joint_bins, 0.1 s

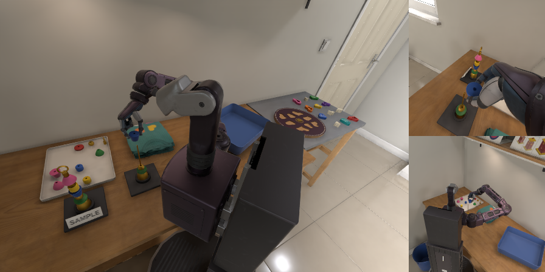R joints 98 59 -68 121 127 -71 17, 341 -77 231, -39 24 -89, 51 86 0, 17, tips 13 18 104, 13 57 105, 5 38 53, -9 36 48, -18 34 43. Torso joints 530. Base. Camera -62 280 656, 28 -72 -63, -90 -43 10

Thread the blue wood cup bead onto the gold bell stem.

128 128 128 130 128 129 129 6 128 128 128 128 128 128 128 128 128 128 128 128 128 128 128 128 128 128 128
